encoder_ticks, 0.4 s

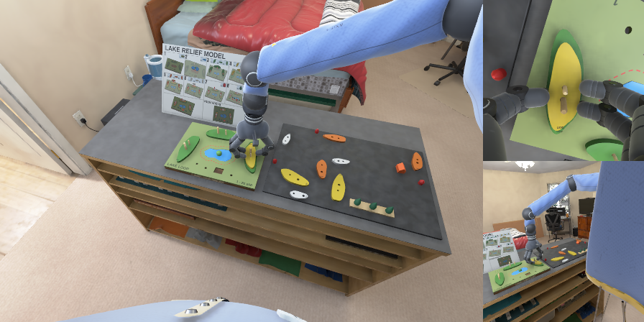R joints 101 9 -119 99 -60 7 77, 701 92 40, -1 2 -100, -22 98 2, 35, tips 0 -29 159, 15 28 160, -15 29 160. Torso joints 768. Base. Camera 132 12 717, 61 13 -78, 20 -98 0
3192,2148,696,3176,1360,2122,2921,35,0,-29,159,15,28,160,-15,29,160,768,0,0,2048

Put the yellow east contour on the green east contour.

3192,2148,696,3176,1360,2122,2921,41,0,-32,159,15,32,160,-15,33,160,768,0,0,2048
